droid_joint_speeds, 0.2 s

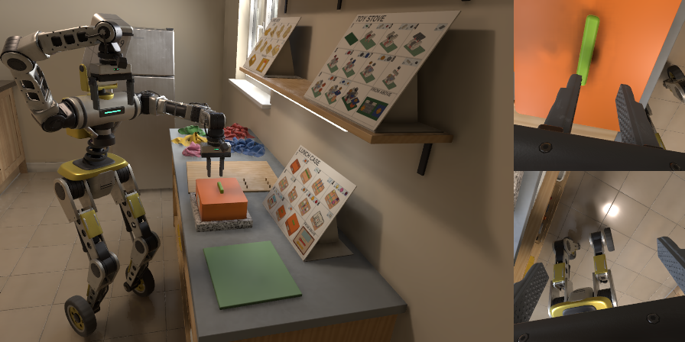R joints 152 27 -129 75 141 -103 35, 422 -198 452, 0 0 -100, 0 -100 0, 110. L joints 86 16 -75 58 -101 99 0, 573 118 166, 1 0 -100, -65 -76 0, 36. Torso joints 390. Base. Camera 1403 -863 697, -51 78 -37, 82 57 7

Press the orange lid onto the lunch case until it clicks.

[0.00, 0.01, 0.00, 0.02, -0.01, 0.01, 0.00, 0.00, 0.06, 0.53, 0.01, 1.35, 0.34, 0.23, 0.84, 0.45, 0.005, 0.000, 0.000, 0.00]
